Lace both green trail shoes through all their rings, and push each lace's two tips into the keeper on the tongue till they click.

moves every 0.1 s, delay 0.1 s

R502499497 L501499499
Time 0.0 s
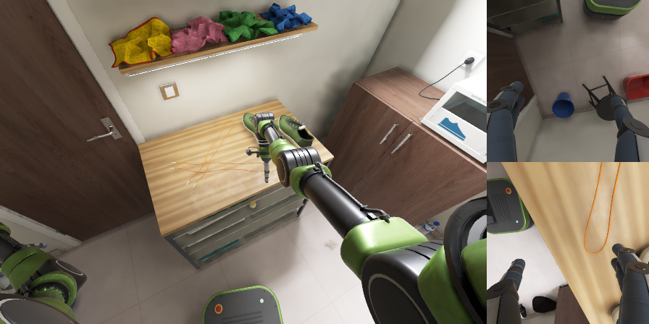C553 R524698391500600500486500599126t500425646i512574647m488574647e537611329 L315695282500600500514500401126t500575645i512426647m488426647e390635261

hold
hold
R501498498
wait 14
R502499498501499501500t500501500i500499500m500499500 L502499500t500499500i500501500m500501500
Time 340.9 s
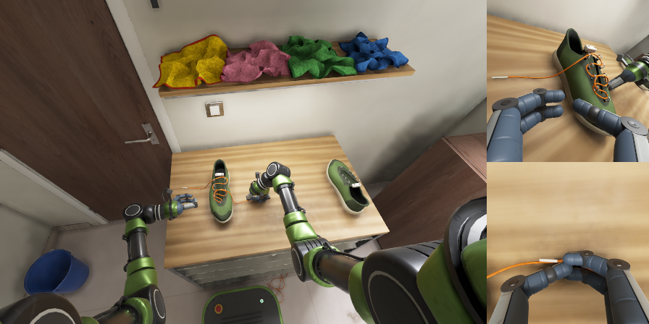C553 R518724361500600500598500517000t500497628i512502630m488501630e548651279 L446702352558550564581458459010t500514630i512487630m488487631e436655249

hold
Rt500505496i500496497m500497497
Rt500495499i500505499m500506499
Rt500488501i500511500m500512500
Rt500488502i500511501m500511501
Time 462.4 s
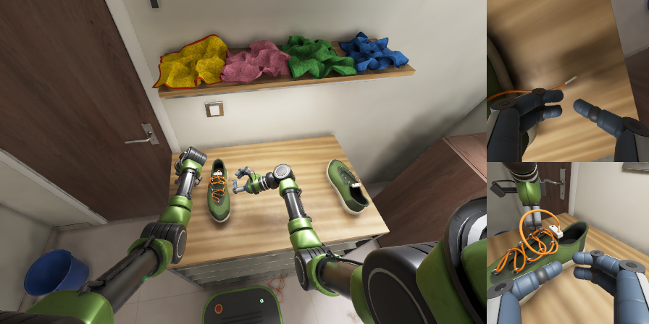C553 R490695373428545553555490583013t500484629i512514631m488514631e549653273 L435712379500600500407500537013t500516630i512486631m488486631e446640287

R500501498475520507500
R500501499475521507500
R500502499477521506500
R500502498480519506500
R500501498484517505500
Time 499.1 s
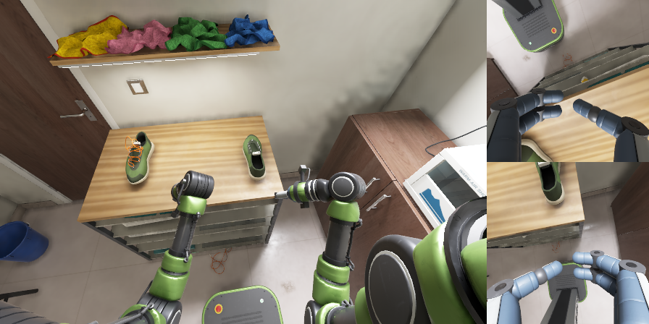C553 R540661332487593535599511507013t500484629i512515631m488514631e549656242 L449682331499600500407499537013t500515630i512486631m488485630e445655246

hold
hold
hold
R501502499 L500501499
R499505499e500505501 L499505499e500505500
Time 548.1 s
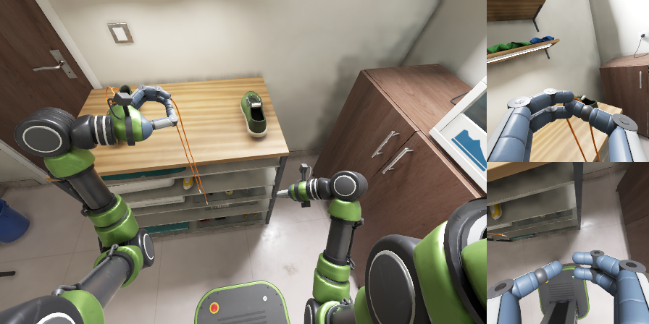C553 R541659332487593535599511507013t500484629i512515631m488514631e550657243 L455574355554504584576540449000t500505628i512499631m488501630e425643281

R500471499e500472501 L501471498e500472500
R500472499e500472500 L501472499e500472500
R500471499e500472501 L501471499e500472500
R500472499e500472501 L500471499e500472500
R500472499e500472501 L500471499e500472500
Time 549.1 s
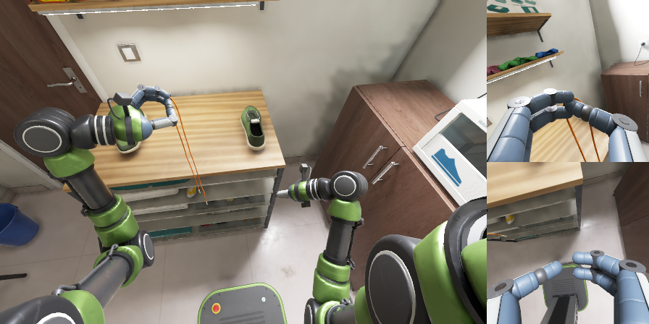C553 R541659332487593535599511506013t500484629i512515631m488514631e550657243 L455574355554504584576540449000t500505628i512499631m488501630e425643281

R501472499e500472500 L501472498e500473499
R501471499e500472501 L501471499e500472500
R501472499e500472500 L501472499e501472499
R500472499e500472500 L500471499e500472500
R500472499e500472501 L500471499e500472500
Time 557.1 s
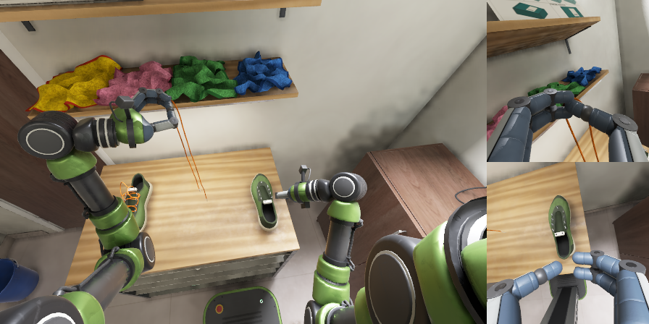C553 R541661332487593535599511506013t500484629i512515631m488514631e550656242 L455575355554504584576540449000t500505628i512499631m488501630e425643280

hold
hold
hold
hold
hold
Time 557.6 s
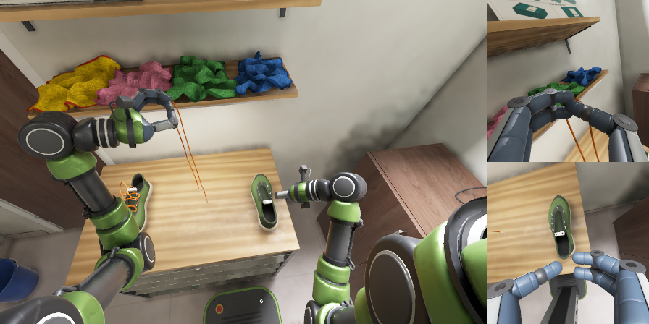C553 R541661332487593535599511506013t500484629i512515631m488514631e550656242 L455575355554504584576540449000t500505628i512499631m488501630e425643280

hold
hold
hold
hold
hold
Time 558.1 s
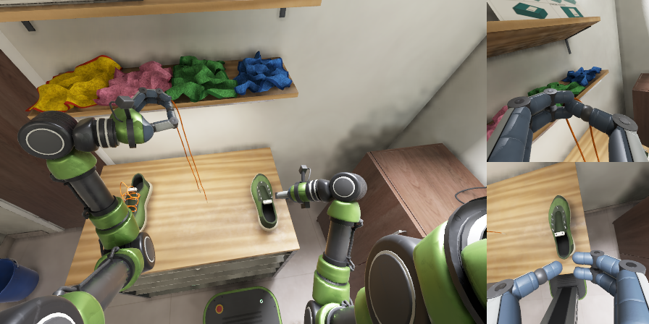C553 R541661332487593535599511506013t500484629i512515631m488514631e550656242 L455575355554504584576540449000t500505628i512499631m488501630e425643280

hold
hold
L499509498
L497519498
L496529497
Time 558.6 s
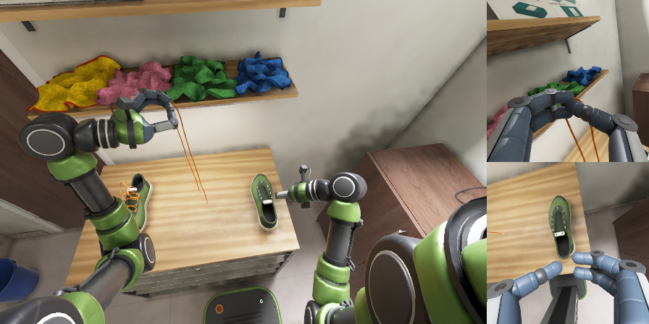C553 R541661332487593535599511506013t500484629i512515631m488514631e550656241 L455577355554504584576540449000t500505628i512499631m488501630e425643279

L495533497
L494534497
L493535497500499500500
L488534499499498501500
L482533500499496502500
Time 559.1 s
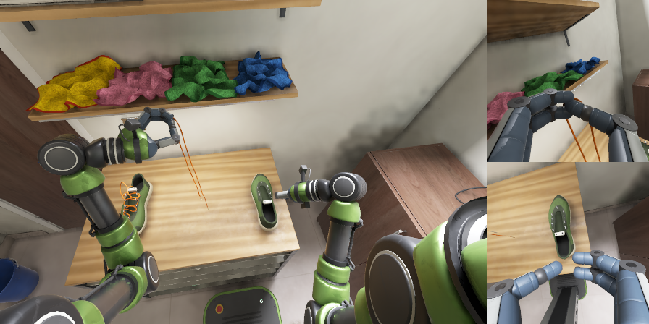C553 R541661332487593535599511506013t500484629i512515631m488514631e550656242 L452590354554503584577540449000t500505628i512499631m488501630e429649269

L477532501498495502500
L473532501498494502500
L470533501496492502500
L467535500495491502500
L464538497494489503500
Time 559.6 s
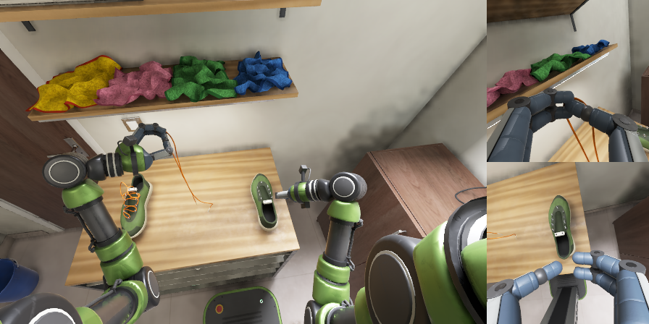C553 R541661332487593535599511506013t500484629i512515631m488514631e550656242 L442604355547508588579540454000t500505628i512499631m488501630e430652260

L460541495493487503500
L459542491491485503500
L459543487489484503500
L461544483487483502500
L463544479486482502500
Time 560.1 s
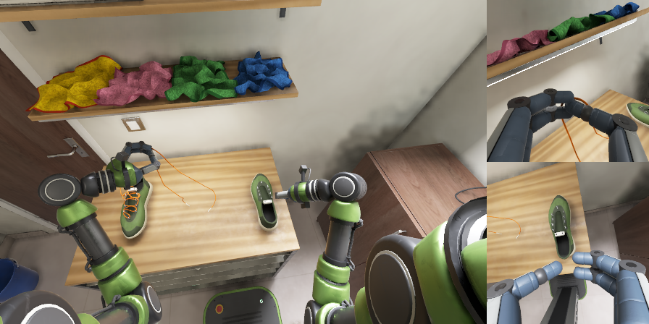C553 R541661332487593535599511506013t500484629i512515631m488514631e550656242 L425621353529520594585539465000t500505628i512499631m488501630e433654250

L467544474484481501500
L472544469482480500500
L478544464481479498500
L484543461480479497500
L491543459478478495500
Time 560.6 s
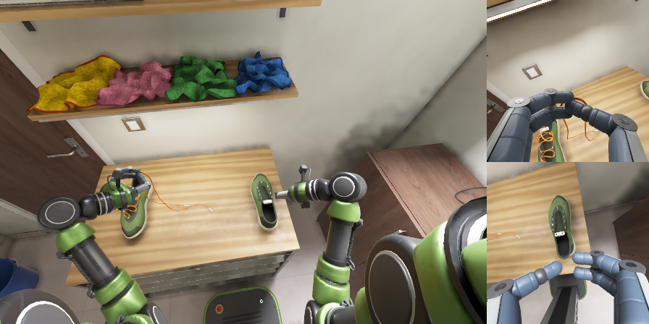C553 R541661332487593535599511506013t500484629i512515631m488514631e550656242 L412640342504542591593532481000t500505628i512499631m488501630e440656239

L498542458477478494500
L506542459477477493500
L512542460477477492500
L519543463478476491500
L525543466478475490500
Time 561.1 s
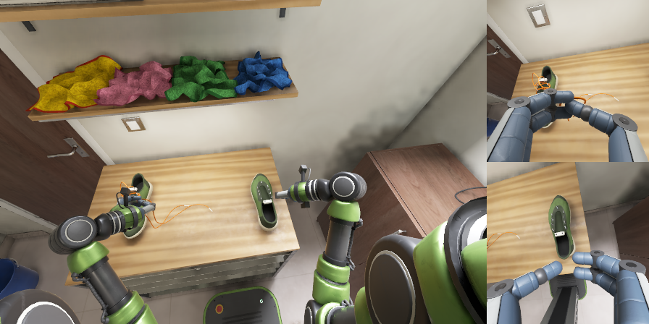C553 R541661333487593535599511506013t500484629i512515631m488514631e550656242 L412658326483568571598521503000t500505628i512499631m488501630e450655226

L532543471479475490500
L536543476481474490500
L540544483483474490500
L542544489484475490500
L544544494486476490500
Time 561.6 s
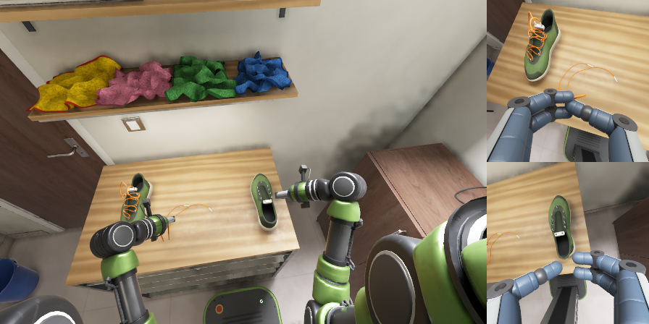C553 R541661333487593535599511506013t500484629i512515631m488514631e550656242 L425677315474587541593512534000t500505628i512499631m488501630e453652211

L544544498487478490500
L545545501489479490500
L545545503490481490500
L545545504491483491500
L544544505493485491500
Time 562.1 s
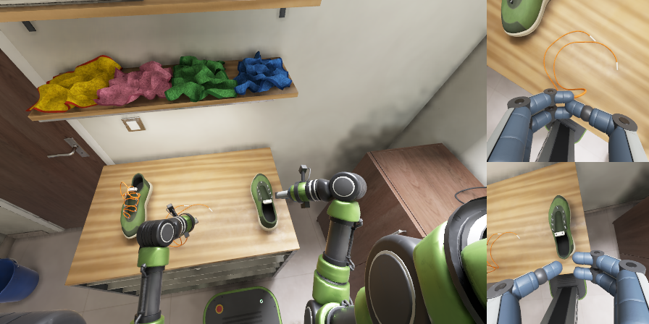C553 R541661333487593535599511506013t500484629i512515631m488514631e550656242 L443695315477596517581509558000t500505628i512499631m488501630e444652209

L544545506494488491500
L544545507495490491500
L544545506495493491500
L543545506496494491500
L543543506496496491500
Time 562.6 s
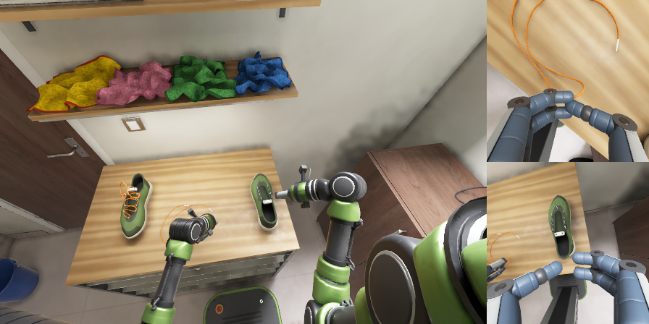C553 R541661333487593535599511506013t500484629i512515631m488514631e550656242 L461714317487599505572506570000t500505628i512499631m488501630e439654216

L544541506497498491500
L542538505497500491500
L539534503498501492500
L529528502
L520522501
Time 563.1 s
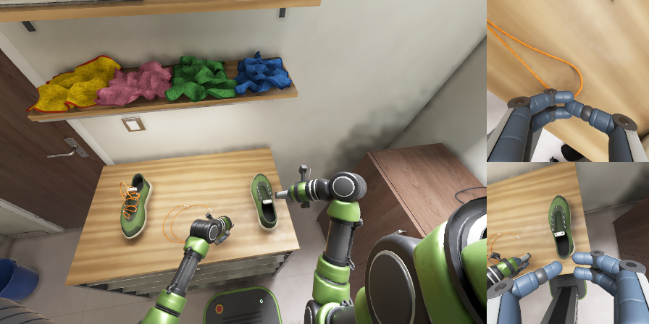C553 R541661332487593535599511506013t500484629i512515631m488514631e550656242 L478730319498600500571501571000t500505628i512499631m488501630e440656226

L510514500500500498500
L505507500
hold
hold
L500500499
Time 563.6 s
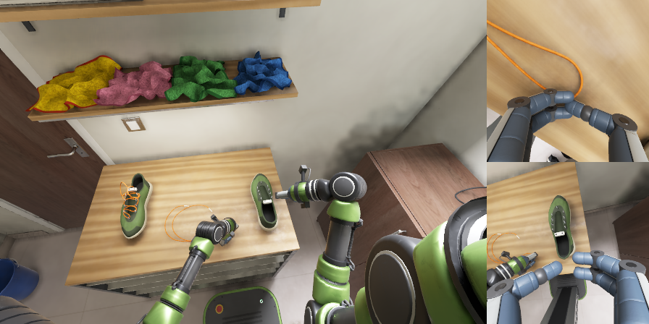C553 R541661332487593535599511506013t500484629i512515631m488514631e550656242 L482735320500600500571500571000t500505628i512499631m488501630e441656230

hold
R498502502499500500500t500492500i500508500m500509500 Lt500491494i500508495m500506496
R495506508496500499500t500483500i500517500m500517500 Lt500499498i500499498m500497499
R491511513493500498500t500477510i500524510m500524510 Lt500508501i500490500m500488501
R489514517491500497500t500476516i500527516m500527516 Lt500511502i500487500m500486501
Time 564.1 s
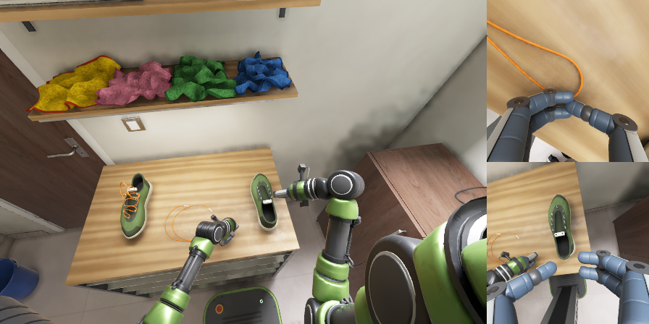C553 R540662334488594533599511506035t500473630i512525631m488525632e550656243 L482735320500600500571500571000t500505628i512498630m488498630e440656230

R488515519491500497500t500476513i500527513m500527513 L500496499i500489501
R488515520490500497500t500480507i500523506m500523506 L500489499t500505501
R488515519490500497500t500484502m500514501 L500480499
R488515519490500498500 L500472499
R488516519491500498500 L497463499501501500500
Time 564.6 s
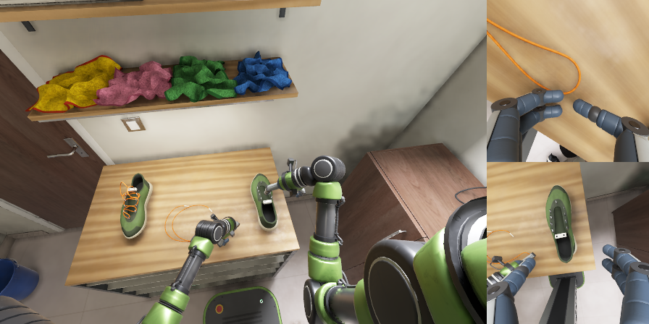C553 R536668342492598519600508505104t500440646i512561647m488561647e552656254 L482731320500600500571500571012t500516630i512486631m488486631e440656228

R488516519491500497500 L493454499502503500500
R487516519491499497500 L479451500506510498500
R488516519490500497500 L459455501513521496500
R487516519490500497500 L439462503520532496500
R488515519491500497500 L427468504526538497500
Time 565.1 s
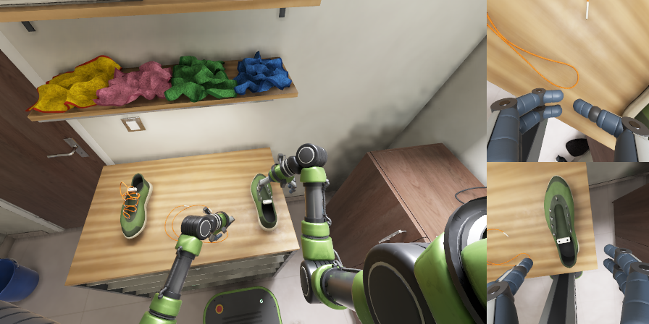C553 R531676350495600505600504504107t500437646i512562647m488562647e552655267 L474714320503600508580493560013t500516630i512486631m488485631e439655222

R488515519491500497500 L423470506530541499500
R488515520491500498500 L421472507533541502500
R488516520491500498500 L422473507534540505500
R489516519491500498500 L423474507534538507500
R491513515493500498500 L430477505531533509500
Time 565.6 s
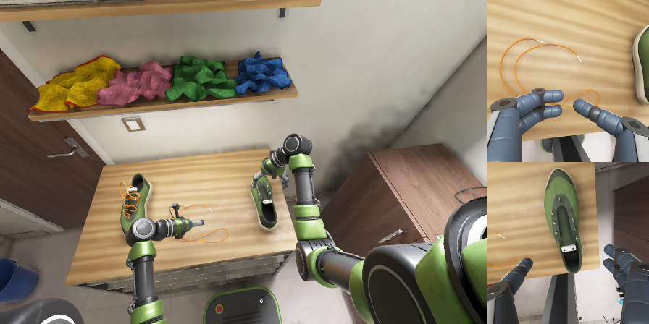C553 R526682358499600492600501504107t500437646i512562647m488562647e550652279 L443702324517589543598480502013t500516630i512486631m488485631e448654218

R494507509 L442482503525526509500
R497502503498500499500 L459487501518518507500
L477493499
hold
L497499499
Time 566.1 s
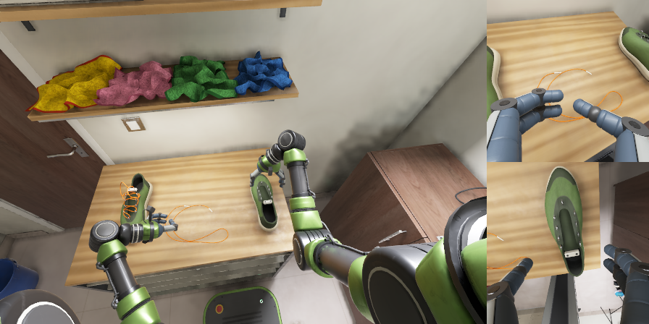C553 R525685361501599486600500504107t500437646i512562647m488562647e549649285 L425696325526575561595493469013t500516630i512486631m488485631e448656229

hold
hold
hold
hold
R500502498 L500502499
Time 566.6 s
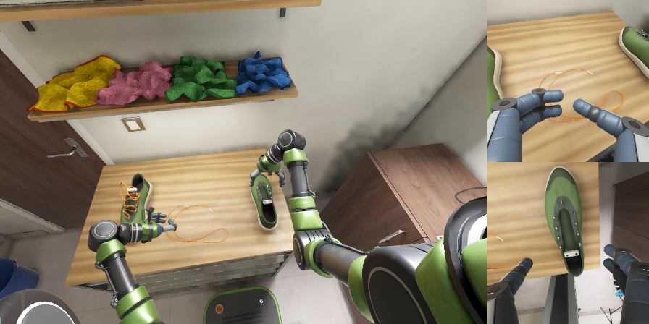C553 R524685361501599486600500504107t500437646i512562647m488562647e549649285 L424696326525575561595494468013t500516630i512486631m488485631e447656229

R500509498e500509501 L501508499e500509500
R500518499e500518501 L501517499e500518500
R500525499e500525501 L501525499e500526500
R500527500e500527501 L500528499e500528500
R501525499e500527502 L500525499e500528500
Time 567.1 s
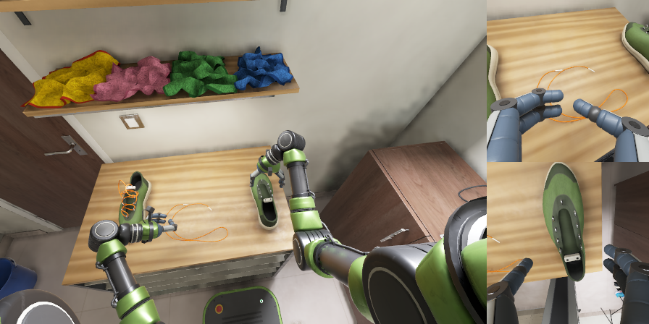C553 R524685361501599486600500504107t500437646i512562647m488562647e549648285 L424696326525575561595494468013t500516630i512486631m488485631e447655229

R501517499e500520501 L500517499e500520500
hold
hold
hold
hold
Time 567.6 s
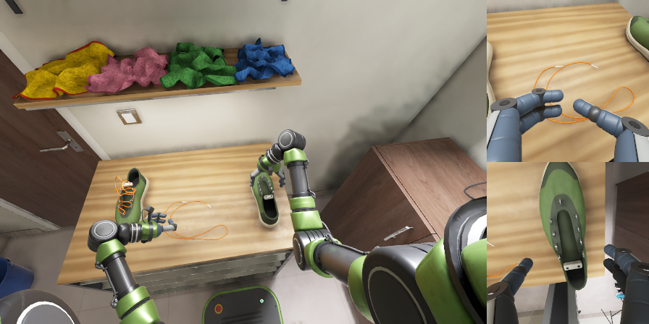C553 R525685361501599486600500504107t500437646i512562647m488562647e549649285 L424696326525575561595494468013t500516630i512486631m488485631e447656229

hold
R500502499500499500500
R501511498500497500500
R501522498500495500500
R502534497500493500500
R502541497500492500500
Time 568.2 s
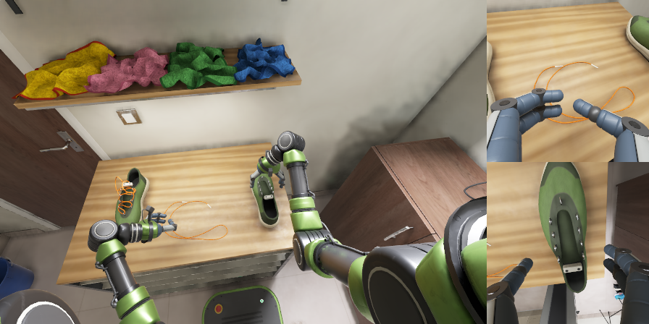C553 R525688361501599486600500506107t500437646i512562647m488562647e549650285 L424696326525575561595494468013t500516630i512486631m488485631e447656229

R502542497500493500500
R502539497
R501534498 L500500499
R501529498
R501520499
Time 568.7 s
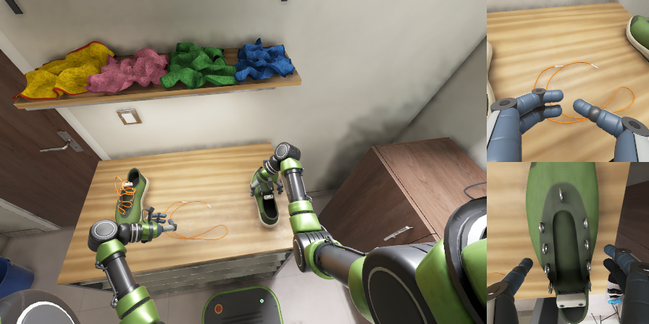C553 R525704360502599486599500515107t500437646i512562647m488562647e549650284 L424696326525575561595494468013t500516630i512486631m488485631e447656229

hold
hold
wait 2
Rt500503500i500496500m500496500
Rt500504500i500495500m500495500
Ri500495500m500495500
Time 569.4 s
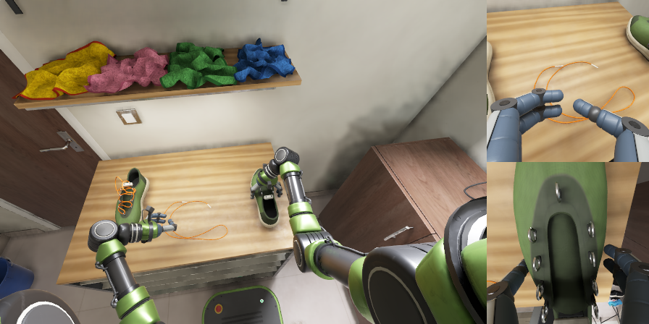C553 R525709360502599486599500515106t500438646i512561647m488561647e549650284 L424696326525575561595494468013t500516630i512486631m488485631e447656229

Rt500504500i500495500m500495500
Rt500504500i500495500m500495500
Rt500504500i500495500m500495500
Rt500504500i500495500m500495500
Rt500501500i500495500m500495500
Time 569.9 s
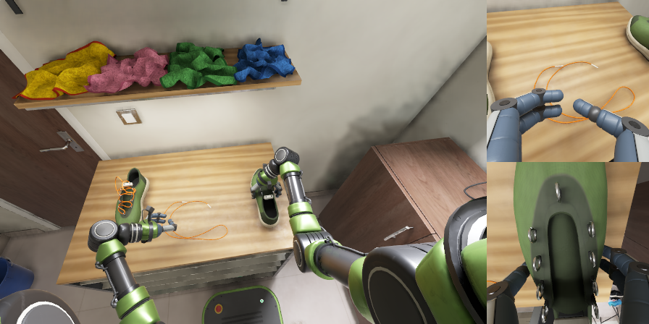C553 R525709360502599486599500515091t500444646i512552647m488552647e549650284 L424696326525575561595494468013t500516630i512486631m488485631e447656229

Rt500499500i500495500m500495500
Ri500495500m500495500
Ri500495500m500495500
Ri500500501m500495498
Ri500501500m500495496
Rt500506500i500495500m500496500
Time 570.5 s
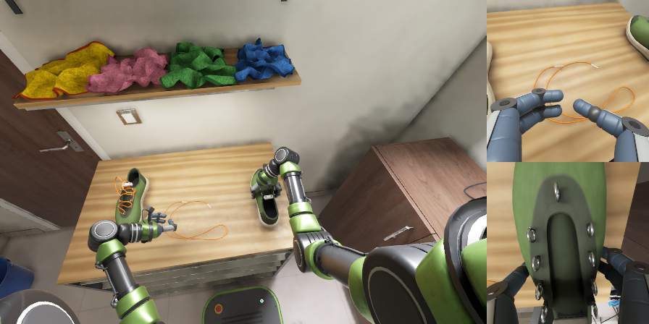C553 R525709360502599486599500515086t500443646i512548647m488545646e549650284 L424696326525575561595494468013t500516630i512486631m488485631e447656229

Rt500521500i500484499m500486501
Rt500534497i500474497m500476499
Rt500537496i500472496m500473497
Rt500538495i500470495m500471494
hold
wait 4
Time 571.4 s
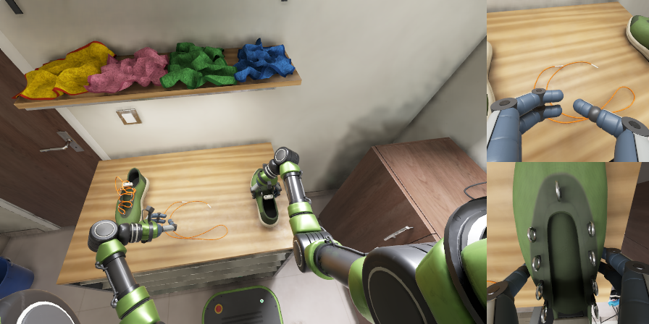C553 R525709360502599486599500515081t500447645i512545647m488543646e549650284 L424696326525575561595494468013t500516630i512486631m488485631e447656229

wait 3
R500497499
R500488499502499501500
R500477499504499502500
R500465499506499502500
R500458498507498502500
R496457499510491503500
R491461500512482504500
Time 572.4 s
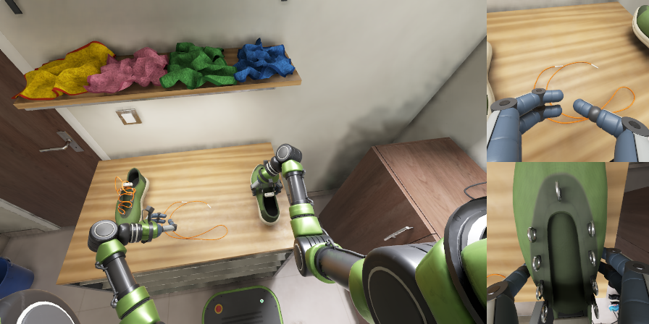C553 R525700360501600491599501516081t500447645i512545647m488543646e549651281 L424696326525575561595494468013t500516630i512486631m488485631e447656229

R488471501516475503500
R486479502519471502500
R485486502522470501500
R484489502525469500500
R484492501526467498500
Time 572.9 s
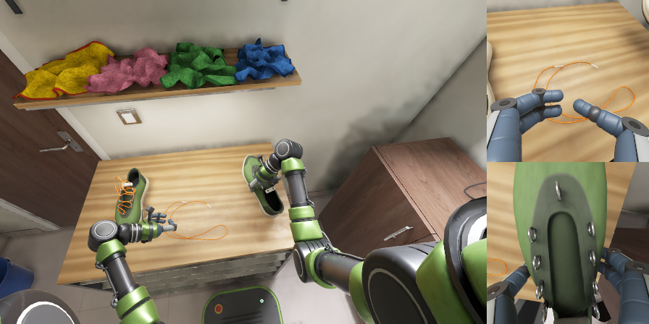C553 R521689361496599514589497546081t500447645i512545647m488543646e549652278 L424696326525575561595494468013t500516630i512486631m488485631e447656229

R483493502526466496500
R481495503525464493500
R480496504524463491500
R479497504523461488500
R478498505522460485500
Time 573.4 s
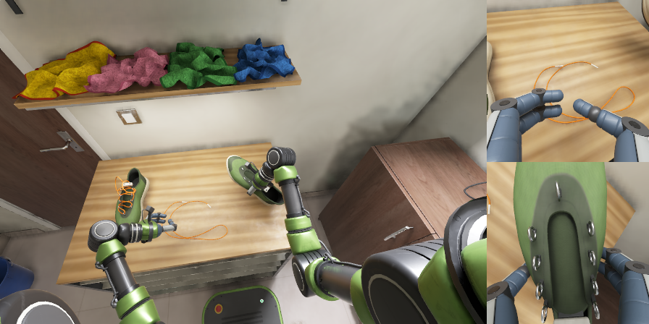C553 R513687364488589544557470577081t500446645i512545647m488543646e548654271 L424696326525575561595494468013t500516630i512486631m488485631e447656229

R477498505520460482500
R476498506518459480500
R476498506516459478500
R476498506514459476500
R476499506511460475500
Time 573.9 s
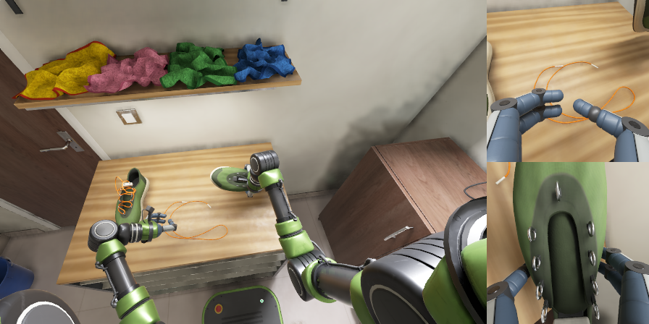C553 R504687367479579558498441580081t500446645i512545647m488543646e545654271 L424696326525575561595494468013t500516630i512486631m488485631e447656229

R475498507509460474500
R475498507506460473500
R476498507504461472500
R477499507501462471500
R478500507497463471500
